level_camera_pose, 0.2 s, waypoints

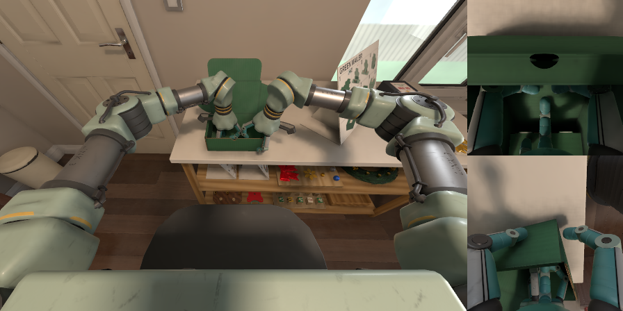R 91 455 432, -21 97 11, -74 -8 -67, 64, tips 0 -39 141, 34 20 141, -35 20 141. L -30 491 477, 4 100 1, -50 1 87, 22, tips 0 20 130, 16 -9 129, -17 -9 131. Base. Head 0 52. Camera 491, 0 79 62, 100 0 0
R523614358479597511426492433064t500500500i500500500m500500500 L492623369504600501450501587022t500500500i500500500m500500500 B500500500 E500500

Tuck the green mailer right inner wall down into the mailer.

R524614357484599502439492422060t500501500m503498499 L492624369503600500450501587028t500502502i503498503m497499502
